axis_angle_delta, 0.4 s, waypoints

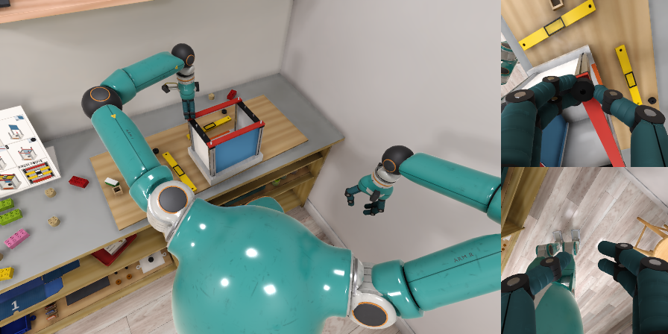R 298 -242 264, 3 1 -100, -6 -100 -1, 31, tips 0 -25 145, 12 23 147, -12 23 147. L 471 419 261, -1 0 -100, 88 47 -1, 16, tips 0 17 144, 12 -17 146, -12 -14 146. Base. Camera -240 -3 1001, 59 13 -79, 32 -94 8

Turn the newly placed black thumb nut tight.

right position: 0.0 0.0 0.0; rotation: -0.30 0.95 -0.01 0.5; gripper: 3.0; thumb: 0.0 0.1 0.0; index: 0.0 -0.1 0.0; middle: 0.0 -0.1 -0.1
left position: 0.0 -0.2 0.0; rotation: 0.00 0.00 -1.00 52.0; gripper: 0.2; thumb: 0.0 -1.6 -0.7; index: 0.0 1.4 -0.5; middle: 0.0 1.2 -0.4
base: 0.1 0.0 0.0
